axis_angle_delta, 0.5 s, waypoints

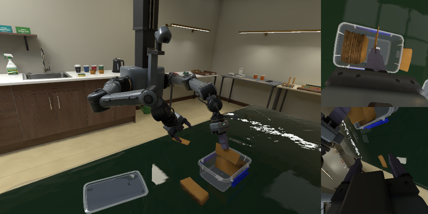R 591 -152 204, 6 73 -68, -11 -67 -73, 76. L 749 -22 163, 50 -5 -86, 0 -100 6, 1. Base. Camera 1078 -737 606, -71 61 -34, 63 77 6

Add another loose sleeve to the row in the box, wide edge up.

right position: 0.0 -0.1 0.0; rotation: -0.57 -0.60 0.57 0.2
left position: 0.0 0.7 -3.3; rotation: -0.90 -0.36 0.25 0.1; gripper: 0.0
base: 0.0 0.0 0.0
